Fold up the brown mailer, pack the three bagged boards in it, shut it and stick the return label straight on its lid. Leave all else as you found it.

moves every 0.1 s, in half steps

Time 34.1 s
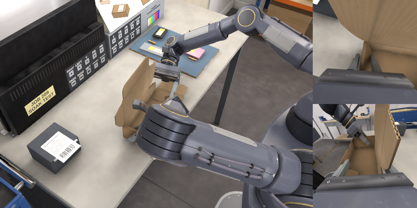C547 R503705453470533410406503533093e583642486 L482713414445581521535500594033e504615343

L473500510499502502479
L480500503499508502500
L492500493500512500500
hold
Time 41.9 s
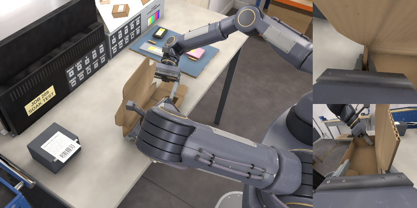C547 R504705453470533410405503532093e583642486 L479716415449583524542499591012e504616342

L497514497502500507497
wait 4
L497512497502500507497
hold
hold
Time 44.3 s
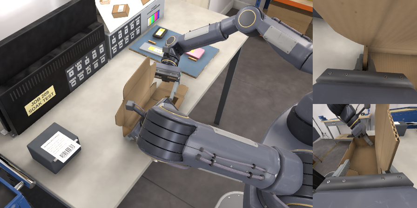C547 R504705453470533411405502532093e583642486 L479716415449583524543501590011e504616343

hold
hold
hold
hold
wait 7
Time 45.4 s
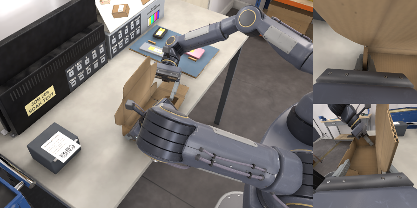C547 R504705453470533411405502533093e583642486 L478716416449582525545500589010e504616343

hold
hold
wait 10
L501526492
L503508492504494506513
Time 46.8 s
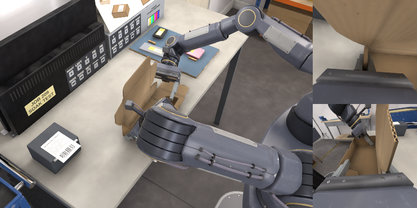C547 R504705453470533410405503532093e583642486 L478716415451583525543499590010e504616343

L502506494
L499504497
R499518502
L501506498
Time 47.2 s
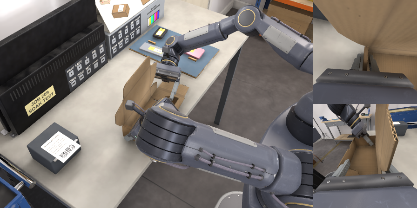C547 R504705453471533410405503532093e583642486 L478716415449582525543499590023e504615342

L501498498
L501488498
L501488498
hold
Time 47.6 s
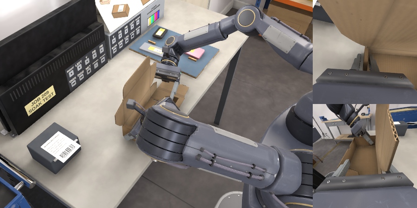C547 R504705453471533410405503532094e583642486 L478714415447581525542500591023e505614342

hold
hold
hold
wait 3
L500502500
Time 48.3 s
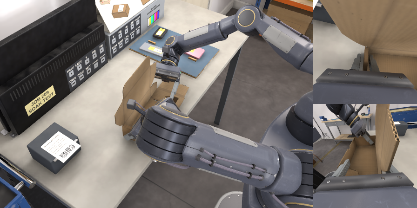C547 R504705453471533410405503532094e583642486 L478714415447581525542500591023e505614341

hold
hold
hold
L513468492e511478487
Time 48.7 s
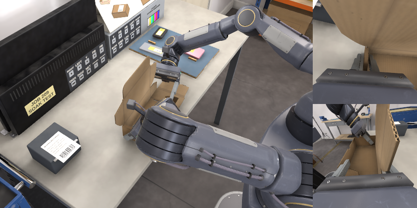C547 R504705453471533410405503532094e583642486 L479713415447581525542500591023e505615342

L526438486e523454476
L530434477
L523448470
L513476477
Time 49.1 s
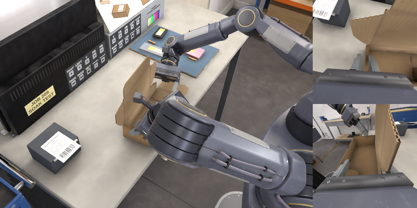C547 R504705453471533410405503532093e583642486 L484701410447581526543499590024e510604335

L504498489
hold
L497504497
hold
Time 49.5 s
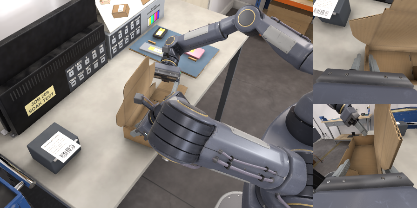C547 R504705453471533410405503532093e583642486 L484701409447581526543499590024e510604335

hold
L501502504
L504502508
L509494505
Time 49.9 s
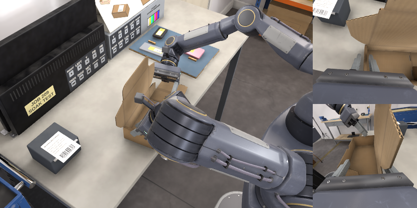C547 R503705453471533410405503532094e583642486 L485702410447581525542500591023e510604336

L510484497
L506486494
L503496497
hold
hold
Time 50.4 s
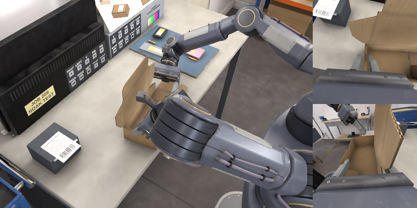C547 R503705453471533410405503532093e583642486 L486700410447581525542500591023e511602335

L500500494498496499500
L498502487498494499500
L499508491500494500500
L499512496
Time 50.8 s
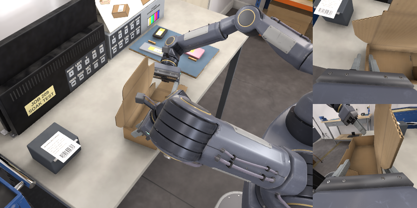C547 R503705453471533410405503532093e583642486 L485700408446581523539500592023e511602335

hold
hold
hold
L502506501
L502514501
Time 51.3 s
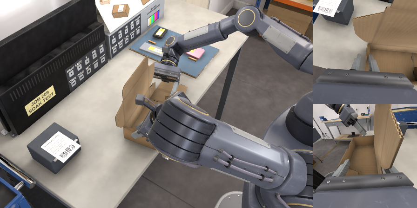C547 R503705453470533410405503532093e583642486 L485702408446581523539500592023e511603335

L502522501
L502526501
L501528498
L501530498
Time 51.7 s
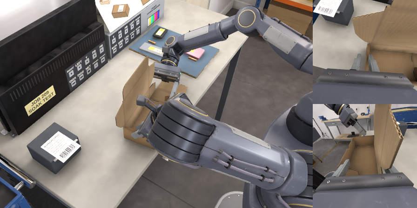C547 R503705453470533410405503532093e583642486 L485702408445580524539500592023e510604335

hold
R502520501
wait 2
L501532498
L501536498
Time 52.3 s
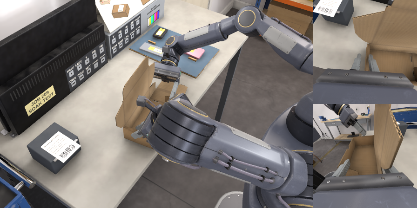C547 R503705453470533410405503532093e583642486 L485702408444579524539499592023e510604335

L501538498
L501540498
hold
hold
L501540498
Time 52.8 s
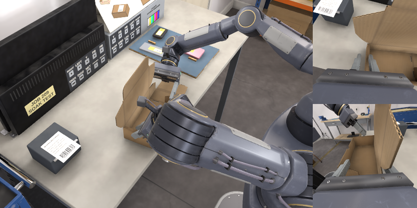C547 R504705453470533411405502532093e583642486 L485702408444579525539499592023e510604335

hold
hold
L501530498
L500518500
L499508502
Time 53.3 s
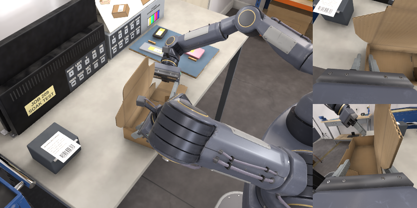C547 R503705453470533410405503532093e583642486 L485702408445580524539499592023e510604335

L499498502
L499496502
R501518503
hold
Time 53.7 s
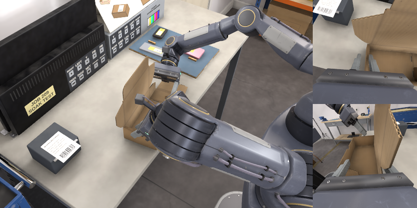C547 R503705453470533410405503532093e583642486 L485701408446581523539500592023e511603336

hold
hold
R501518503504502506495
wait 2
R502518501
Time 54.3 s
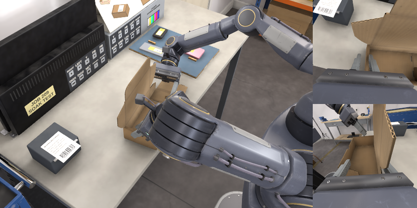C547 R504705453470533410405503532090e583642487 L485701408446581523539500592023e511603336

hold
hold
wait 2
L502504501
L502514501
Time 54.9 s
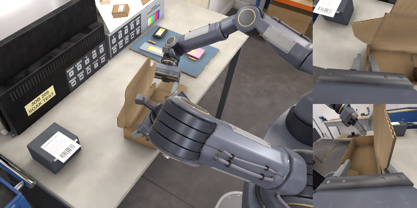C547 R504705453470533410405503533090e583642487 L485701408446581523539500592023e511603336

L500520500
L501522498
R499520502 L501524498
L499524497
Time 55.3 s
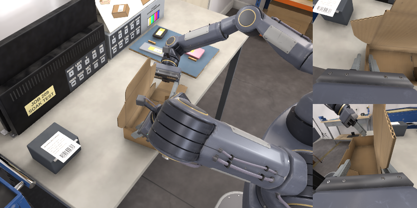C547 R504705453470533410406503533089e583642486 L485702408445580524539500592023e510604336

L499524497
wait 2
L499526497
L497530497
L498534495
